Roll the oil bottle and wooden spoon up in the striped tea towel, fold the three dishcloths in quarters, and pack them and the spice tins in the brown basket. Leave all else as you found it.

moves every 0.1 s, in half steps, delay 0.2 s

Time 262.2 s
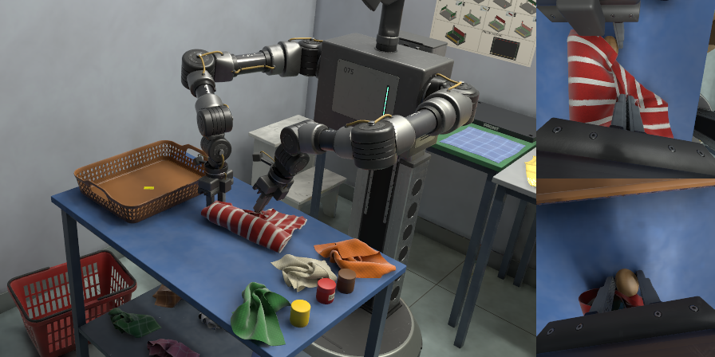C528 R477738638503600498555500583038e456645692 L507728630462591519568514572002e572645573

L506500492
L506502492
L506502492
L506500492
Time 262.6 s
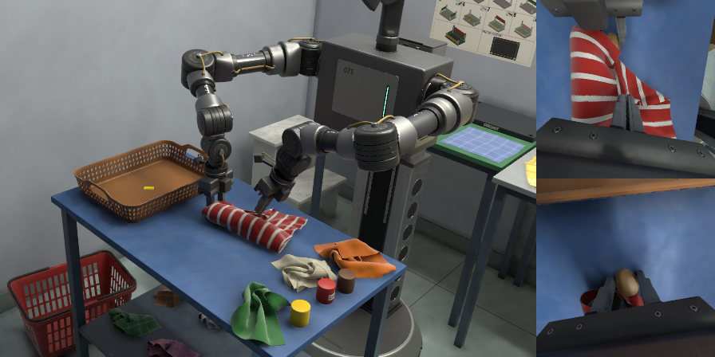C528 R477738638503600498555500583038e456645692 L508728628462591519568514572002e573645572

L505500491
L505500491
L506500492
L506500492
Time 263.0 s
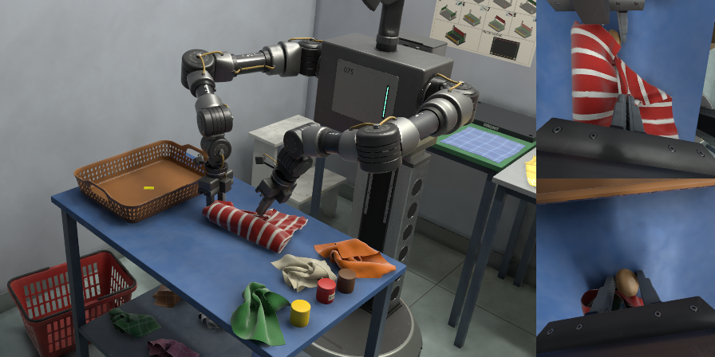C528 R477738638503600498555500584038e456645692 L509728627462591519568514572002e574646570

L506500492
hold
hold
hold
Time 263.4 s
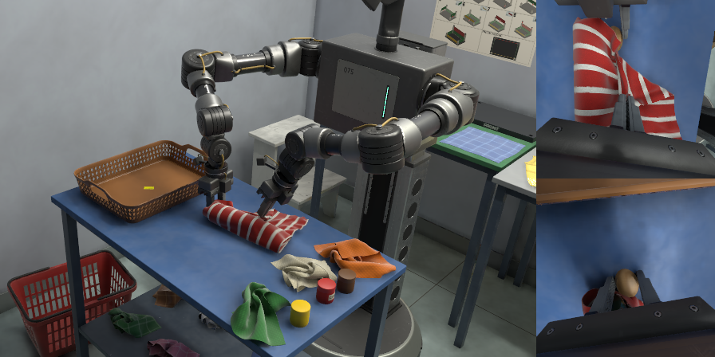C528 R476738638503600498555500584038e456645692 L510729625462591519568514572002e576646569

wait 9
L505498496
L507498495
L508500493
L508500493
R497502501 L508500493
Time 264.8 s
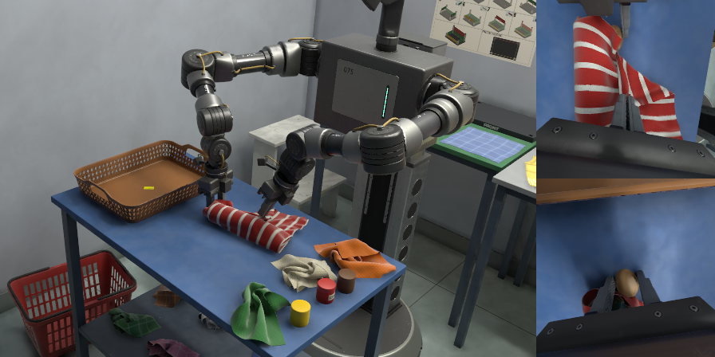C528 R477738638503600498555500584038e456645692 L511728625462591519568514572002e576646569

L508500493
L511500492
L511500492
L511500492
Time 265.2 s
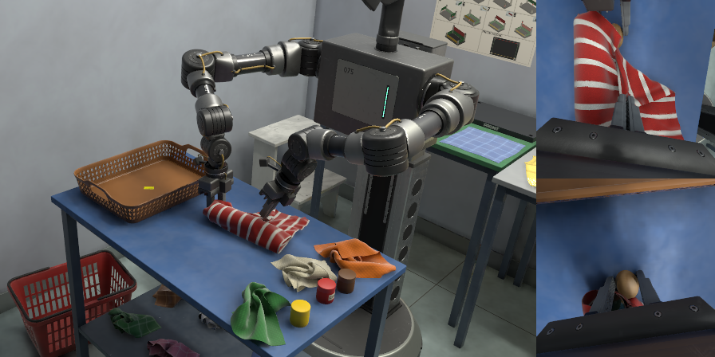C528 R477738638504600498555500584038e456645692 L512729624462590519568514572002e578646568

R497502501500500500504 L508500493
R498502499500500500504 L508500493
R501502498500500500504 L506500494
hold
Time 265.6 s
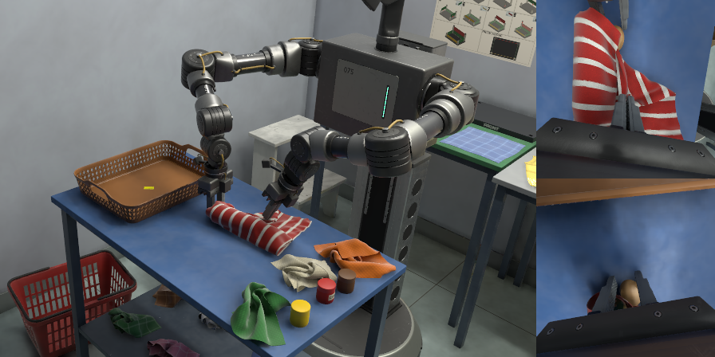C528 R476738638503600498555500584032e456645692 L514729623462591519568514572002e579646566

R501502498500500500493
hold
R500500500500500500493
hold
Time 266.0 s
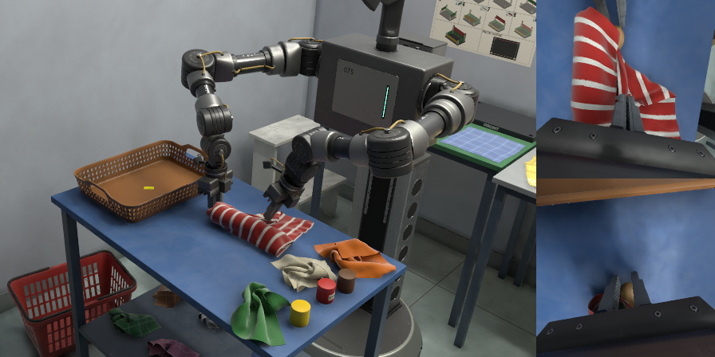C528 R476738638503600498555500583019e456645692 L514729622462591519568514572002e580646566

R500500500500500500495
hold
R500500500500500500497
hold
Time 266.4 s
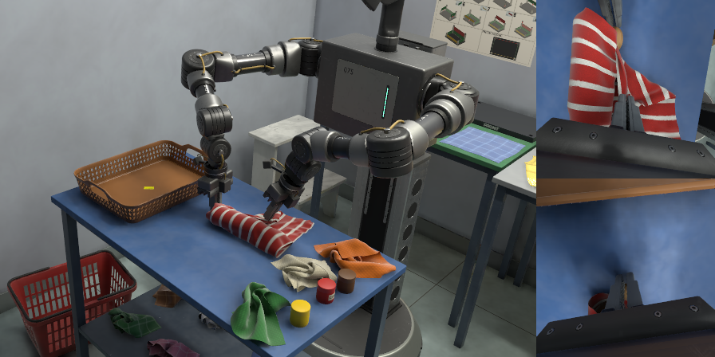C528 R476738638503600498555500583005e456645692 L514729622462591519568514572002e580646566

hold
hold
R499494502500500500540
R499488502499500497540
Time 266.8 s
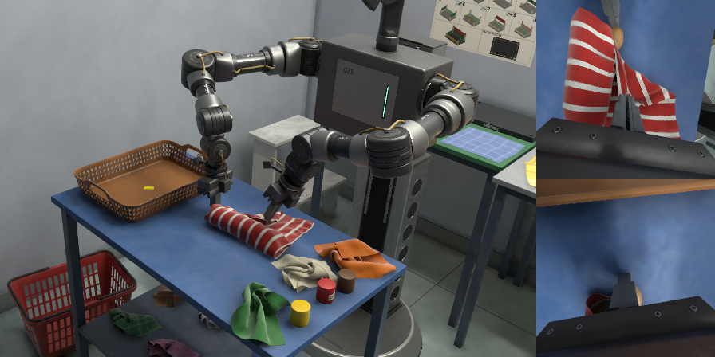C528 R476738638503600498555500583000e456645692 L514729622462591519568514572002e580646566

R504490500491502488540
R510494499483504477540
R509496500480506473537
R508494498479506471500
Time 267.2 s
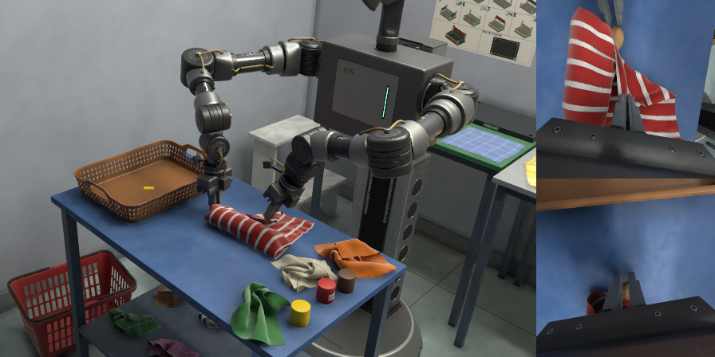C528 R476737638507600496555500583019e455645695 L514729622462591519568514572002e580646566

R510496499479506471500
R509494496479506471500
R511492497479506471500
R508492498480504473500
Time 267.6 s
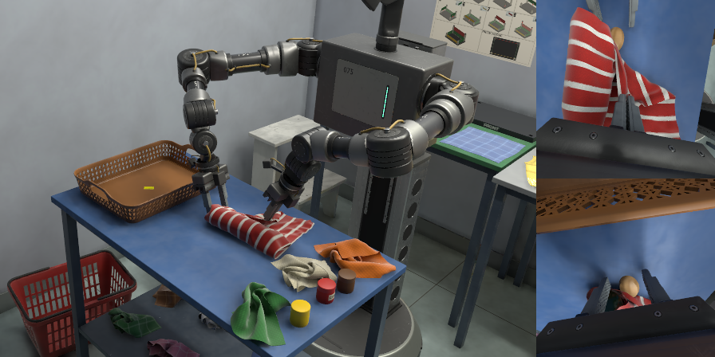C528 R478736638526595480559500581056e451650709 L514729622462591519568514572002e580646566

R504496500486502483500
hold
hold
hold
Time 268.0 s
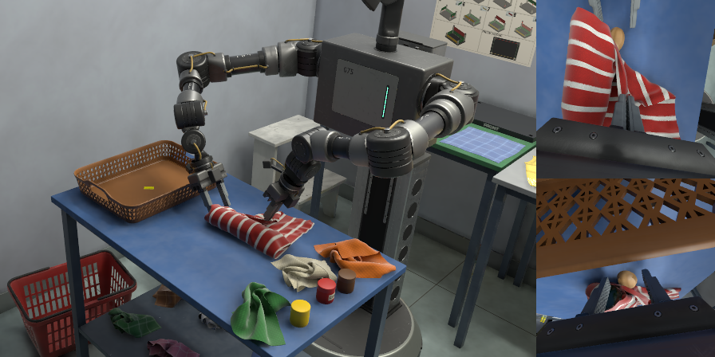C528 R480734637541585468562500579056e450654719 L514729622462591519568514572002e580646566

hold
hold
hold
hold
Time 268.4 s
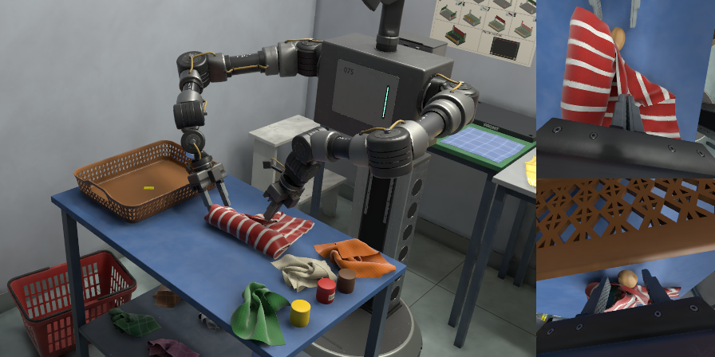C528 R480734637542585467562500579056e450655719 L514729622462591519568514572002e580646566

hold
hold
hold
hold
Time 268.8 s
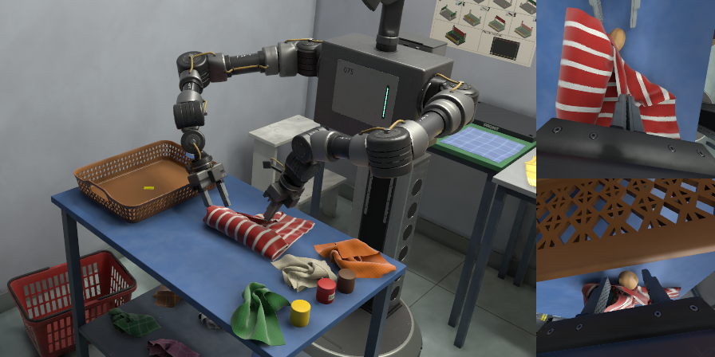C528 R480734637542585467562500579056e450655719 L514729622462591519568514572002e580646566

hold
hold
hold
hold
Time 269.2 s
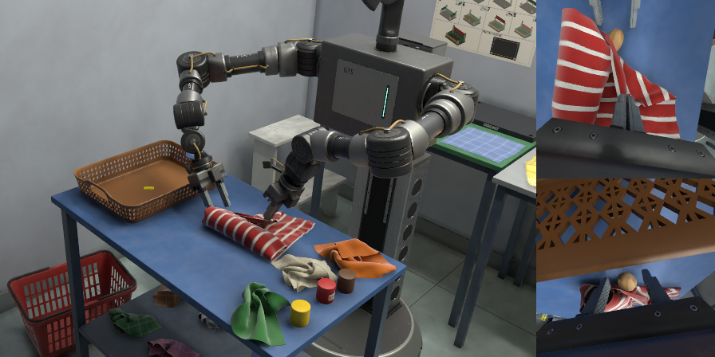C528 R480734637542585467562500579056e450655719 L514729622462591519568514572002e580646566

hold
hold
hold
R499494502505504507500 L495488502
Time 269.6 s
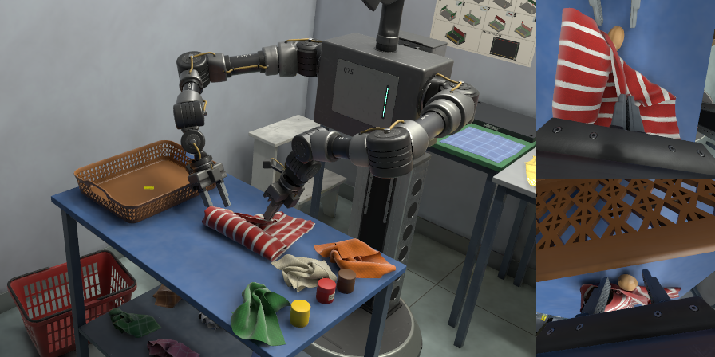C528 R480734637542585467562500579056e450655719 L514729622462591519568514572002e580646566

R497490505511508513500 L489478503
R498488508514508517500 L486472506
R498488508516508517500 L487474507
R496488507516508517500e502472471 L486474504
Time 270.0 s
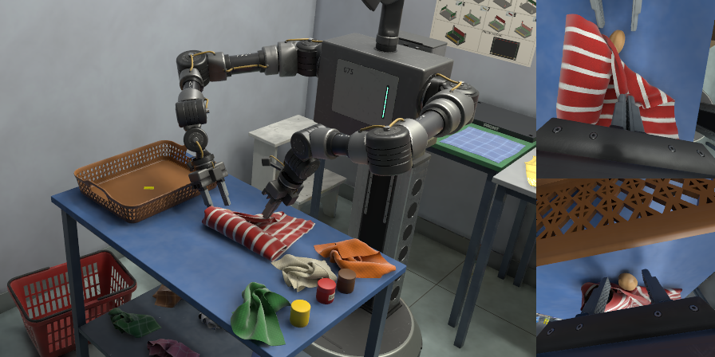C528 R480733638537588470564500577056e450653718 L513726622462591519568514572002e579644566

R497488505513508514500e502472471 L486474504
R498492504509504509500 L492484502501500503500
hold
hold
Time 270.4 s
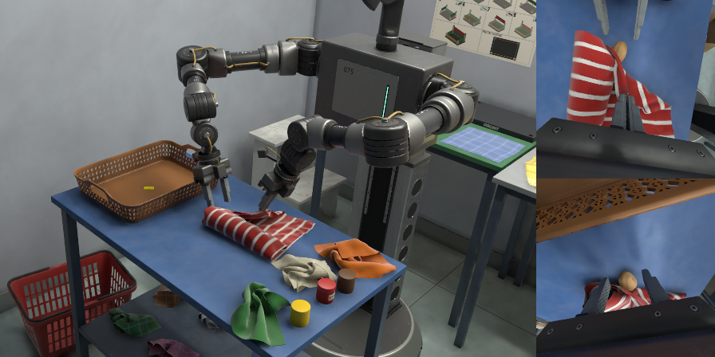C528 R479731639524594477568500573056e450648713 L510721623462591519568514572002e577640568

hold
hold
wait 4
L495494504
L490488506
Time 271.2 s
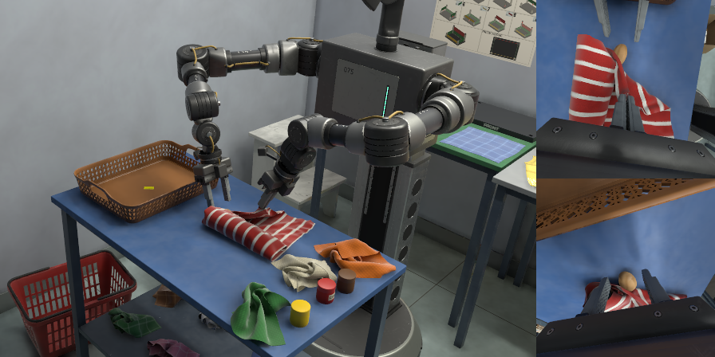C528 R479731640523595479569500573056e450647711 L510720624461590519568514572002e577640568

L488486505
L488486505
L488486505
L488486505
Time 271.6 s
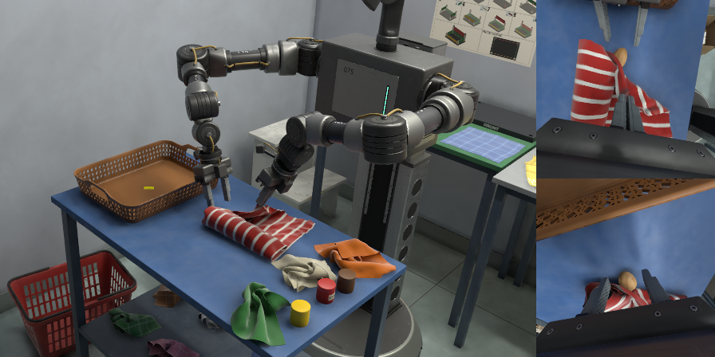C528 R479731640523595479569500573056e450647711 L508718625461590519568514572002e576639569

L488488505
L488488505499500497500
L488486505
L490486506
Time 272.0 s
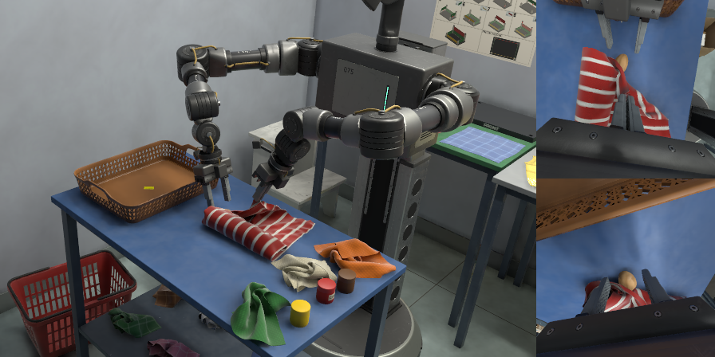C528 R479731640523595479569500573056e450647711 L505716626461590519568514572002e574637570

L494492503
hold
L500500500
hold
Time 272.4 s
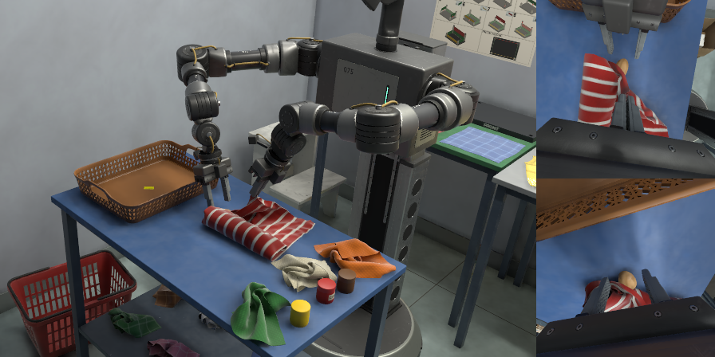C528 R479731640523595479569500573056e450647711 L503713627462591518568514572002e572635572

hold
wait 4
L507498495
L516498491
L520498488501498503500
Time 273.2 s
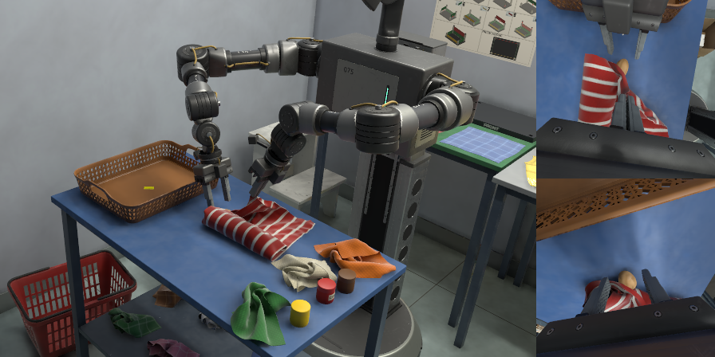C528 R479731640523595479569500573056e450647711 L503713627462591519568514572002e572635572

L520498488
L520496488
L517496489
L510498494
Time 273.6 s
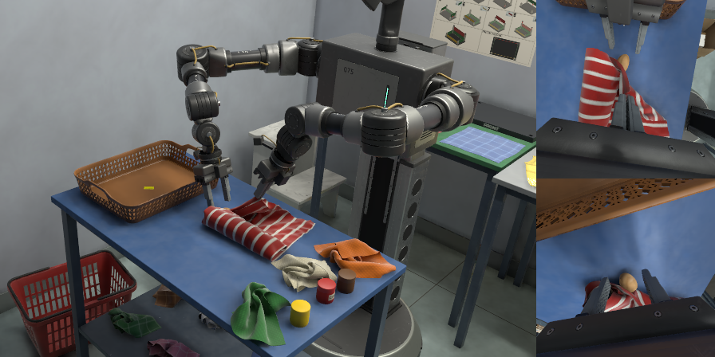C528 R479731640523595479569500573056e450647711 L507713624461590519567514573002e576635569

L504500497
hold
hold
hold
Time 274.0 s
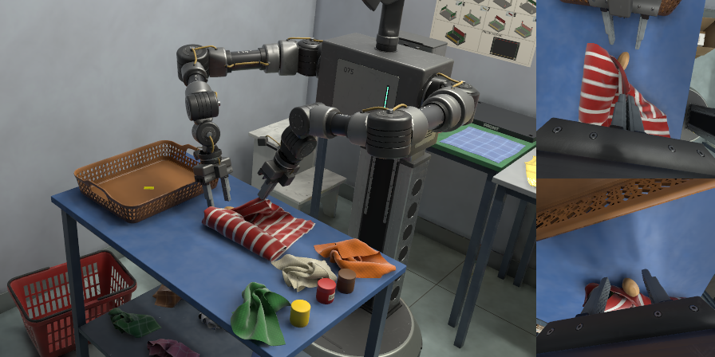C528 R479731640523595479569500573056e450647711 L509712623461590519567514573002e578635567

L502500501
hold
hold
hold
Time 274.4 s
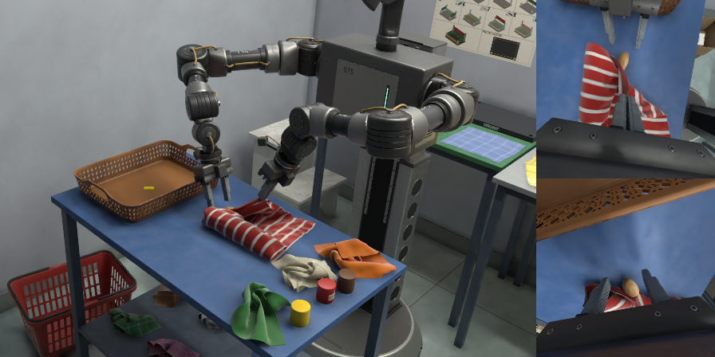C528 R479731640523595479569500573056e450647711 L509712623461590519567514573002e578635567

R503504499495504509484
R503506499491506520500
R503506499489508524500
R502506496490508522500
R501506498492508523500
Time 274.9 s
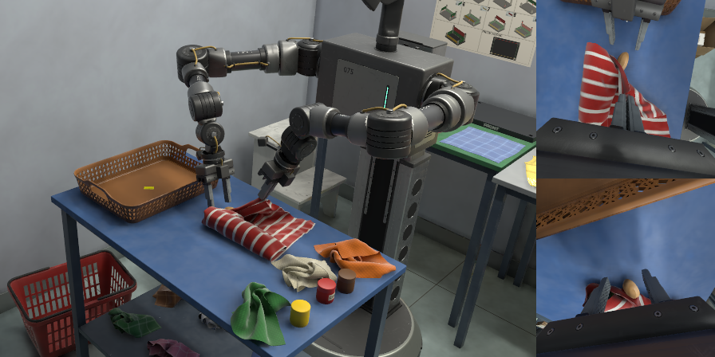C528 R479731640515596475570507571054e450647712 L509713623461590519567514573002e578635567

R501506498492508523500
R501506498489508524500
R503506499490506522500
R507504495495504513500
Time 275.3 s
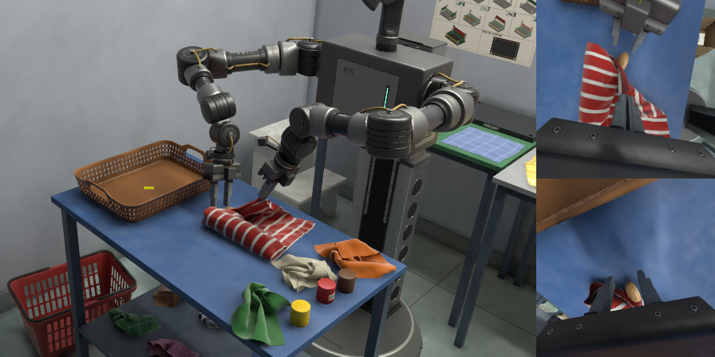C528 R479733639497595469571524566040e451648710 L509712623461590519567514573002e578635567

R511502488
R513502484
R515502485
R512502486
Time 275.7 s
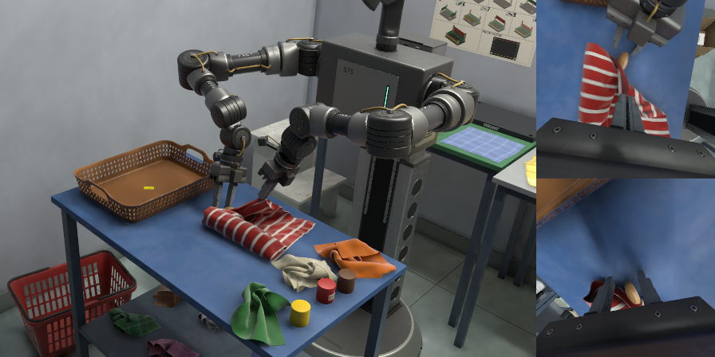C528 R481734638486593465571534562040e452650706 L509712623461590518567514573002e578635567

R512500486
R514500487
R514502487
R509502491
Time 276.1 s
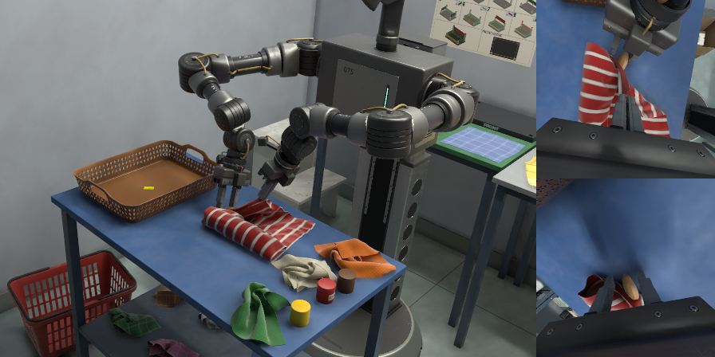C528 R483734635486593465571534562040e453651702 L509712623461590518567514573002e578635567

R502500496
hold
hold
hold
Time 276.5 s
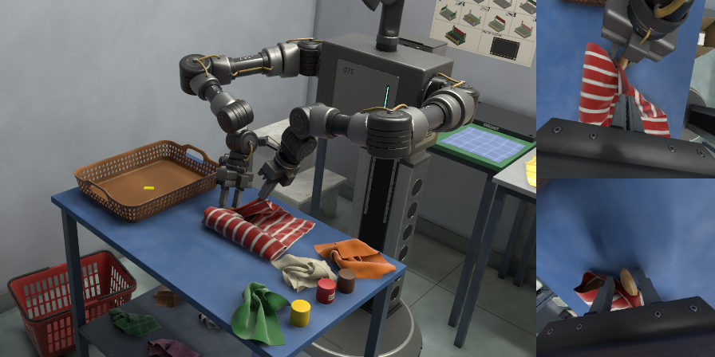C528 R485734633486593465571534562040e454651699 L510712623461590519567514573002e578635567

hold
hold
hold
R500500500499500502460
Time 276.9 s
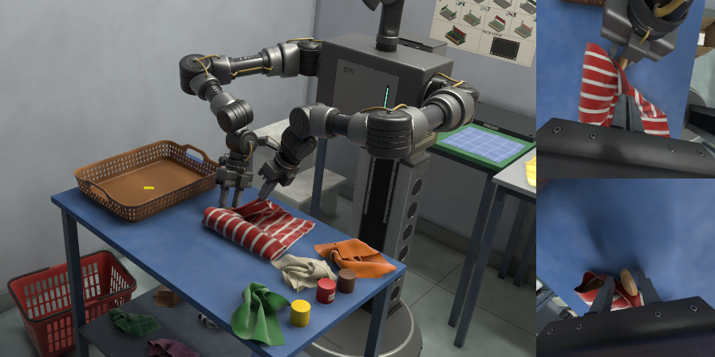C528 R485734633486593465571534562040e454651699 L509712623461590519567514573002e578635567

hold
R502500501
hold
hold
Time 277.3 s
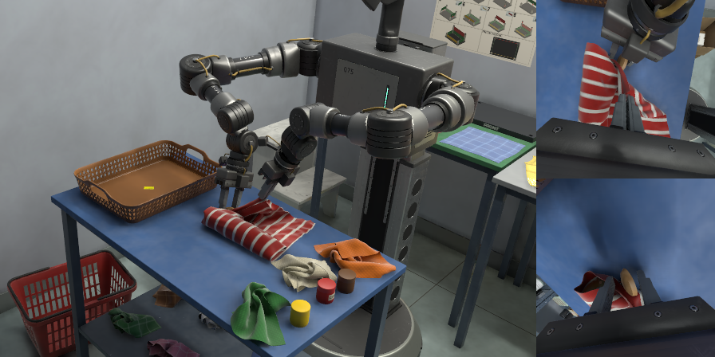C528 R485734633486592465570535562033e454651699 L509712623461590519567514573002e578635567

hold
hold
hold
hold
